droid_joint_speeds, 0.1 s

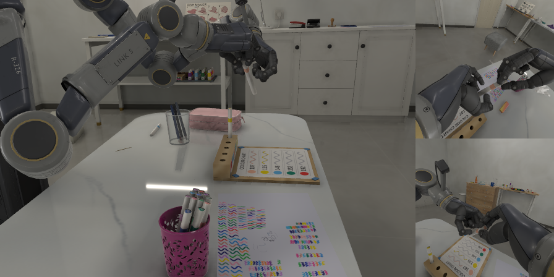R joints 31 34 -65 112 25 -51 44, 498 58 306, 23 65 -72, 88 18 44, 2, tips 16 38 124, 24 55 125, 6 55 125, -10 43 56, -22 42 51. L joints 37 43 -41 83 77 -85 17, 511 87 262, -39 -69 -61, -91 39 14, 14, tips 18 -26 106, 17 -67 107, 7 -43 72, -10 -41 61, -22 -40 55. Torso joints 379. Base. Camera 548 -768 404, -15 93 -33, 99 15 -3

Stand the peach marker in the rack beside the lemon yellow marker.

[0.00, 0.00, 0.00, 0.00, 0.00, 0.00, 0.00, 1.00, 0.000, 0.000, 0.000, 0.000, 0.000, 0.000, 0.000, 0.000, 0.000, 0.000, 0.000, 0.000, 0.000, 0.000, 0.000, 0.02, 0.08, 0.04, -0.06, 0.05, -0.06, -0.02, 0.86, 0.000, 0.000, 0.000, 0.000, 0.000, 0.000, 0.000, 0.000, 0.000, 0.000, 0.000, 0.000, -0.001, 0.001, 0.010, 0.000, 0.000, 0.000, 0.00]
